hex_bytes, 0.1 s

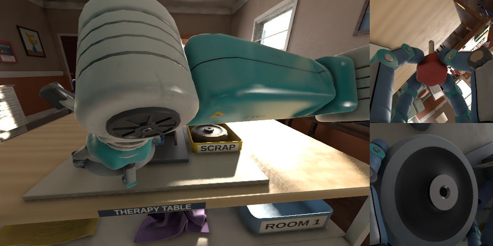R -123 143 230, -44 65 62, 83 2 56, 120, tips 0 -62 126, 82 0 117, 0 71 122, -50 0 123. L -449 -25 244, -28 68 68, -96 -17 -23, 27, tips 0 20 123, 20 0 123, 0 -21 122, -21 0 122. Camera 234, 0 35 94, 100 0 0

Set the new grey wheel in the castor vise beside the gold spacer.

7B88C47AA78E7F48462AD800800800800800800800800800800800800800800800800800800E78800800800800800800800800800800800800
